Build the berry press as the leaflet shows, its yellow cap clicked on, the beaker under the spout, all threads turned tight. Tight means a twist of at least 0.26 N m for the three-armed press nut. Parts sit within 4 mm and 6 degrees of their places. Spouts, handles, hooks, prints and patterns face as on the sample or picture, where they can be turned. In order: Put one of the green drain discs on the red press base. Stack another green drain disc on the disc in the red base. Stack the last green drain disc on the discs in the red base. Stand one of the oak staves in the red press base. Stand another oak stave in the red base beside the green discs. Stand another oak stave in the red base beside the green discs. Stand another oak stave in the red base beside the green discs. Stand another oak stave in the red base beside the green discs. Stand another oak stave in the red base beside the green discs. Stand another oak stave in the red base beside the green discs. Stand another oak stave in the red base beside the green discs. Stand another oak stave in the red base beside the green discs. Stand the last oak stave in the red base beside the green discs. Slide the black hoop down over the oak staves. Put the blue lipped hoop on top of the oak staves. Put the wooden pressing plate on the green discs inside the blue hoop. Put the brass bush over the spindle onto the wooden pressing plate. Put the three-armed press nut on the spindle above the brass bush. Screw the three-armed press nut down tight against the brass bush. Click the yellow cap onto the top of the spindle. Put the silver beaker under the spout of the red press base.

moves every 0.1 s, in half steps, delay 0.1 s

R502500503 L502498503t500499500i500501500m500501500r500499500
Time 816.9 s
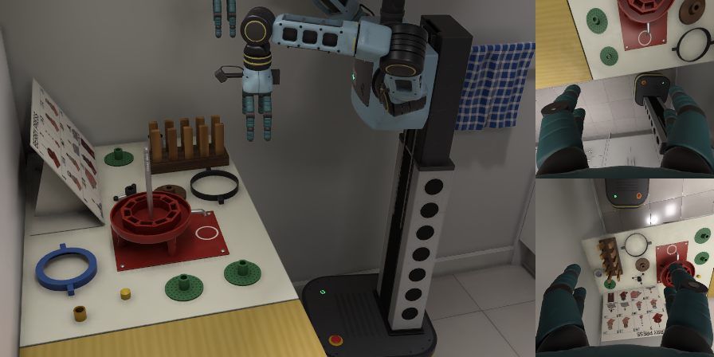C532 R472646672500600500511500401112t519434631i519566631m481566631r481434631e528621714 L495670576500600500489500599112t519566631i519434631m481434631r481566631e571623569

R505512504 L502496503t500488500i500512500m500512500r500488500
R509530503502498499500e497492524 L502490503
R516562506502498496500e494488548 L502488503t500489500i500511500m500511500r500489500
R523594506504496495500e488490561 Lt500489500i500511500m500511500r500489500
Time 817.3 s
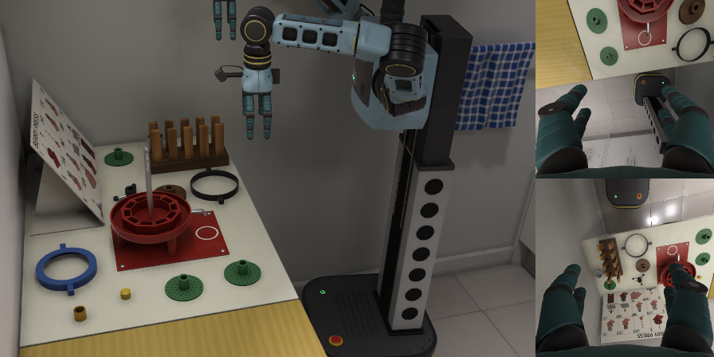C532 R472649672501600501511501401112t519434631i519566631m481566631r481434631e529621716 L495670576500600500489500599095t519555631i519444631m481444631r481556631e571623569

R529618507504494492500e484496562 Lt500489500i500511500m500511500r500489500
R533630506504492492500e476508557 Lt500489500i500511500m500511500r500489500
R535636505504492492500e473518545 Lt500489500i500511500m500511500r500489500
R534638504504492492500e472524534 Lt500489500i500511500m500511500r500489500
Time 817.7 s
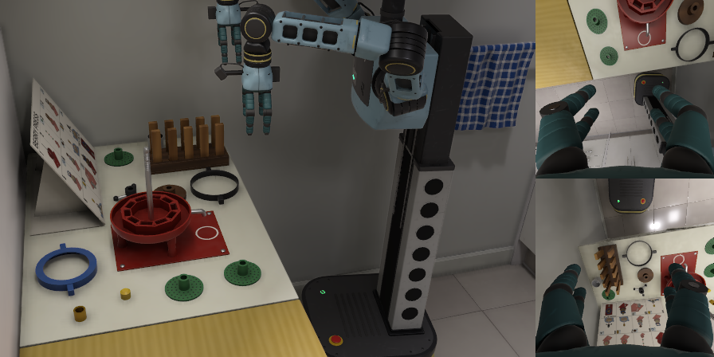C532 R476667673505600504514503401112t519434631i519566631m481566631r481434631e527619725 L495669577500600500489500599071t519542631i519456631m481456631r481544631e571623570

R535638505504492492500e473524521 Lt500489500i500511500m500511500r500489500
R534640508505492489500e473526511 Lt500493500i500511500m500511500r500489500
R537638508505494489500 Lt500495500i500505500m500505500r500495500
R538638510505494489500 Lt500496500i500505500m500505500r500495500
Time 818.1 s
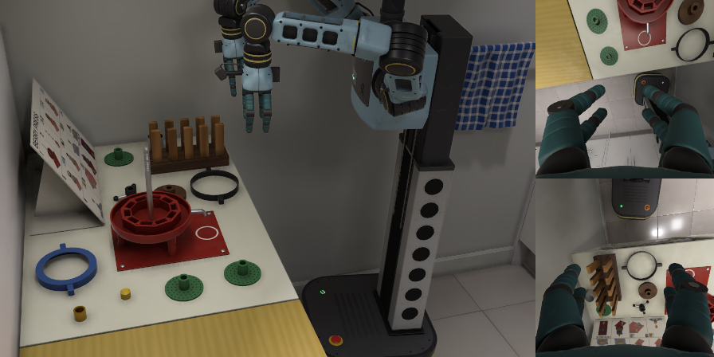C532 R481689673509599507518505402112t519434631i519566631m481566631r481434631e523623730 L495669576500600500489500599047t519531631i519468632m481468632r481532632e571623570

R540638512506492491500 Lt500495499i500507499m500507499r500493499
R542636512506492491500 Lt500488497i500519495m500519495r500481495
R545636516506492491500 Lt500495499i500507499m500507499r500493499
R545636516506492491500 Lt500503501i500497501m500497501r500503501
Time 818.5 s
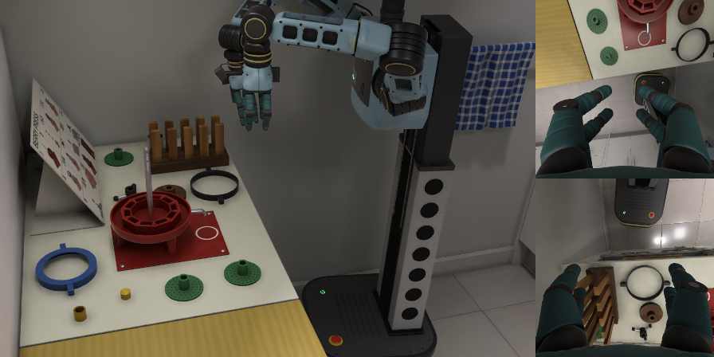C532 R487711674514598511523507403112t519434631i519566631m481566631r481434631e519628729 L495669576500600500489500599027t519522630i519479630m481479630r481521630e571623570

R546636517506492491500e462566490 Li500492502m500492502r500508502
R547634516505492489500e462572490
R548634518505492489500
R552632520505492489500
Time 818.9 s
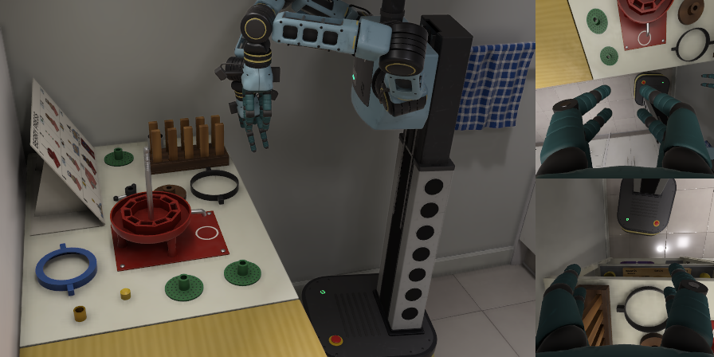C532 R493730676518597514527509404112t519434631i519566631m481566631r481434631e513637727 L495669576500600500489500599037t519527631i519474631m481474631r481526631e571623570

R555632523506492491500e471582486
R557630524506492491500e474588486
R559628525506492491500e474602494
R560628527505490489500e478610503
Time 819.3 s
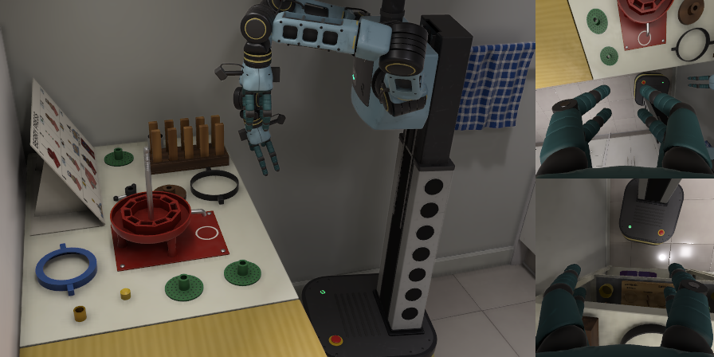C532 R502754680524595519532511406112t519434631i519566631m481566631r481434631e508649724 L495669576500600500489500599038t519527631i519473631m481473631r481527631e571623570

R561626529507490488500e483620507
R564626529507490488500e491630511
R567624531508492490500e500632517
R570622535506492491500e510636525
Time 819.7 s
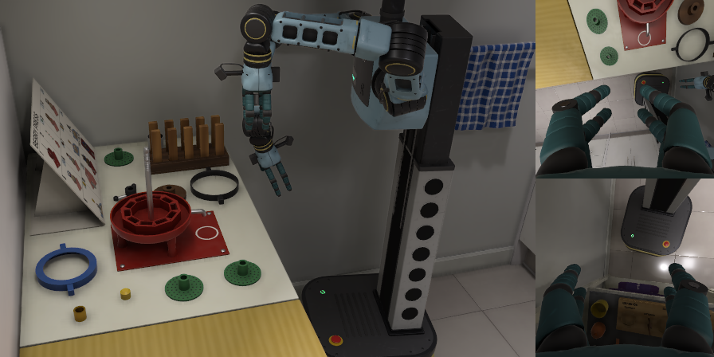C532 R511771683528593523537512408112t519434631i519566631m481566631r481434631e505667725 L495669576500600500489500599038t519527631i519473631m481473631r481527631e571623570

R572618538506490491500e520634525
R574616541508490490500e530630523
R577614542508490490500e541628521
R579614545508490490500e547616516
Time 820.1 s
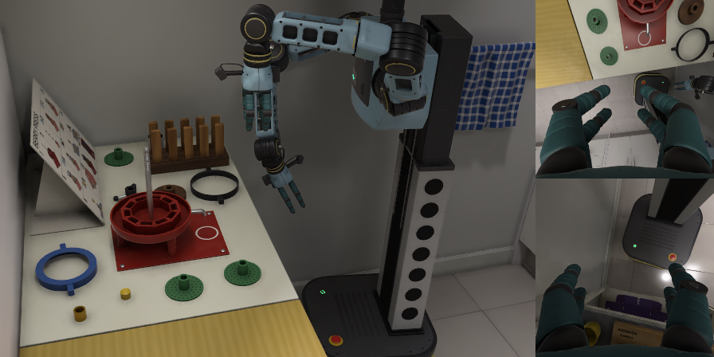C532 R523793689533590529543513411112t519434631i519566631m481566631r481434631e508688728 L495669576500600500489500599038t519527631i519473631m481473631r481527631e571623570

R583610547507490488500e555610513
R587606550507490488500e558598507
R588602551507490488500e563594508
R590600555508490490500e568588504
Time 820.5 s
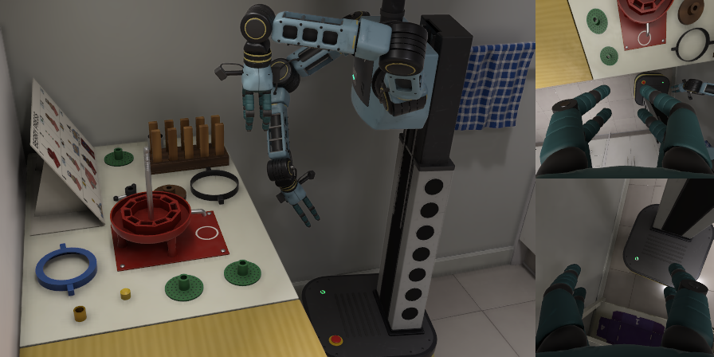C532 R536810696538586535549514414112t519434631i519566631m481566631r481434631e516706730 L495669576500600500489500599038t519527631i519473631m481473631r481527631e571623570

R592596556508490490500e572580499
R595592558508490487500e579576499
R598588562508490487500e581568495
R602582564508488487500e583564494
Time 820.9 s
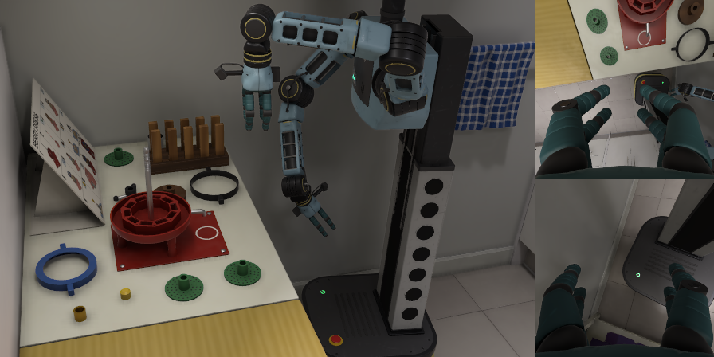C532 R550825705541581541554514417112t519434631i519566631m481566631r481434631e527719731 L495669576500600500489500599038t519527631i519473631m481473631r481527631e571623570

R604578567507488488500e589558495
R605572569508488490500e593552490
R602568568508490490500e597546482
R598562566508490490500e601538470
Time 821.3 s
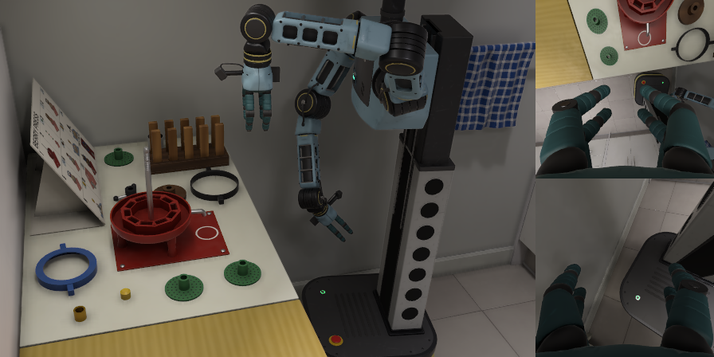C532 R565836714544577546560514421112t519434631i519566631m481566631r481434631e541729729 L495669576500600500489500599038t519527631i519473631m481473631r481527631e570623570

R583552555506492491500e596530463
R563538542504494492500e584520460
R540524526
R522512514502498499500
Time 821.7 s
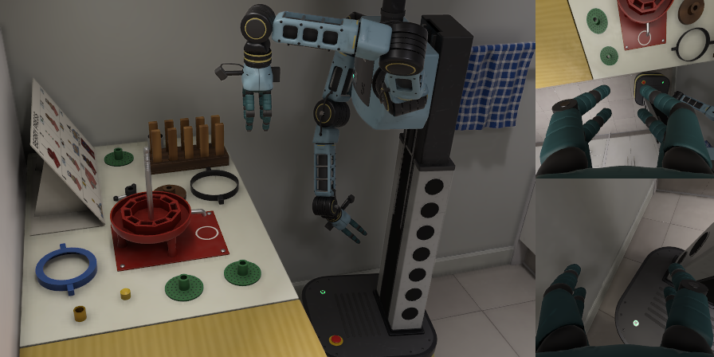C532 R580845723547572552564513424112t519434631i519566631m481566631r481434631e556735724 L495669576500600500489500599038t519527631i519473631m481473631r481527631e570623570

hold
hold
hold
hold
hold
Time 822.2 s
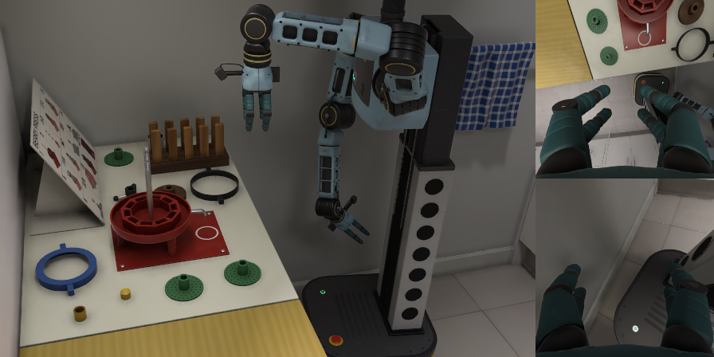C532 R581846724546572552565513425112t519434631i519566631m481566631r481434631e560735722 L495669576500600500489500599038t519527631i519473631m481473631r481527631e570623570

hold
L504498502
L505496504
hold
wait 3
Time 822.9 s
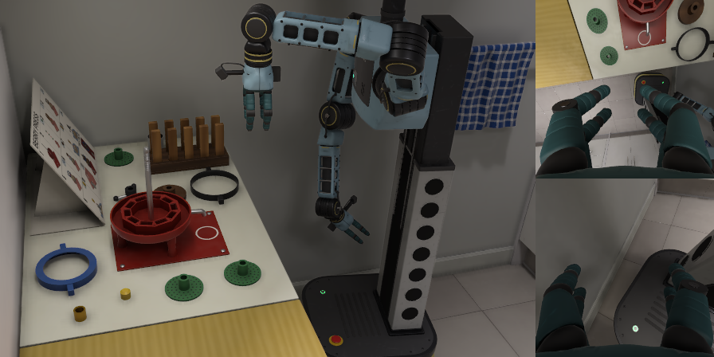C532 R581846724546572552565513425112t519434631i519566631m481566631r481434631e560735722 L495668577500600500489500599038t519527631i519473631m481473631r481527631e571623570

L502498503501498502500
L498498501503492505500
L497498499507482510500
L492500496514468517500
L486498493522452526500e534512482
